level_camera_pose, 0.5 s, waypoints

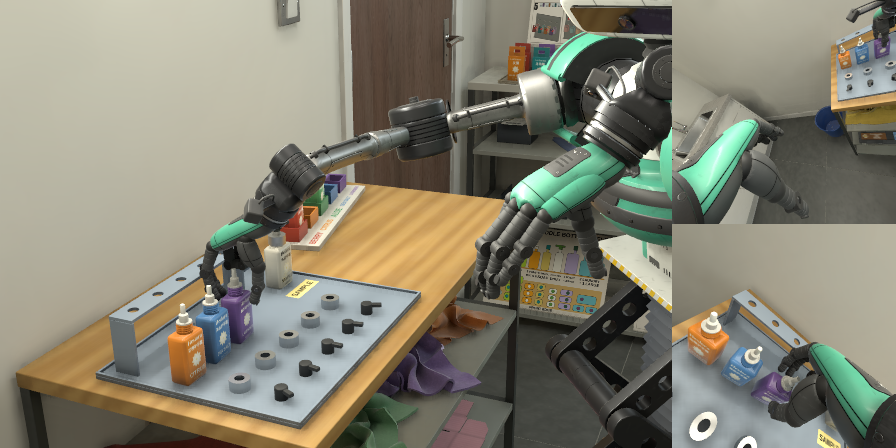R -167 555 1225, 0 100 0, -92 0 38, 45, tips 15 17 124, 24 77 125, 6 77 125, -10 40 66, -21 39 59. L 195 362 826, 0 100 0, 99 0 16, 96, tips 15 12 123, 21 -106 124, 4 -106 125, -13 -107 122, -28 -104 102. Base. Camera 636, -1 34 94, 100 3 0
R458639556500600500408500538045t500500500i500500500m500500500r500500500l500500500 L549590456500600500599500516096t500500500i500500500m500500500r500500500l500500500 B500500500

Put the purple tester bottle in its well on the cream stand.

R458641556500600500408500538045
